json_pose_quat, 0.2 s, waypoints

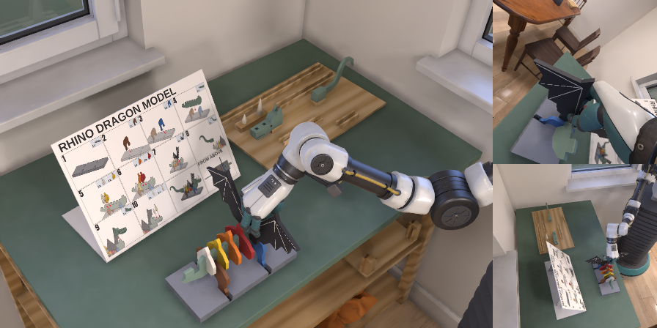R 649 -148 143, 14 -8 -99, 74 67 5, 3, tips 15 37 124, 23 56 125, 6 56 125, -10 43 56, -22 42 51. Base. Camera 682 698 1152, 0 -72 -70, -100 -3 3
{"arm": {"position": [0.649, -0.148, 0.143], "rotation": [0.078, 0.404, 0.912, -0.009], "gripper": 0.003, "thumb": [0.015, 0.037, 0.124], "index": [0.023, 0.056, 0.125], "middle": [0.006, 0.056, 0.125], "ring": [-0.010, 0.043, 0.056], "little": [-0.022, 0.042, 0.051]}, "base": [0.000, 0.000, 0.000]}

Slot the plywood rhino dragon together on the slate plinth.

{"arm": {"position": [0.648, -0.148, 0.134], "rotation": [0.079, 0.404, 0.911, -0.009], "gripper": 0.000, "thumb": [0.016, 0.051, 0.119], "index": [0.022, 0.049, 0.123], "middle": [0.006, 0.049, 0.122], "little": [-0.022, 0.042, 0.050]}}
